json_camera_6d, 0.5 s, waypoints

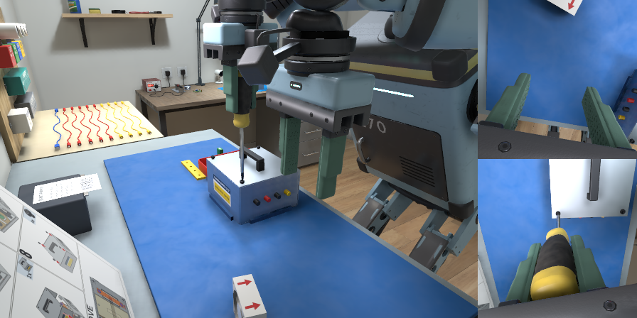R 4 -94 506, -1 91 42, 76 -27 59, 29. L 79 19 359, 1 91 41, -48 -36 80, 55. Base. Camera 365, -1 -92 -40
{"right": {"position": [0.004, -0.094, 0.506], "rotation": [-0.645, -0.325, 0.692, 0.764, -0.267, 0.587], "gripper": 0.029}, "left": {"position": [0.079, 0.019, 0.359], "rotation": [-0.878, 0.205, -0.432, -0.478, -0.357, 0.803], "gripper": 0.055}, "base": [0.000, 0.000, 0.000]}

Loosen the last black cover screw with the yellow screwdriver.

{"right": {"position": [0.003, -0.085, 0.509], "rotation": [-0.704, -0.304, 0.642, 0.710, -0.290, 0.641], "gripper": 0.000}, "left": {"position": [0.079, 0.019, 0.359], "rotation": [-0.878, 0.205, -0.432, -0.478, -0.357, 0.803], "gripper": 0.055}, "base": [0.000, 0.000, 0.000]}
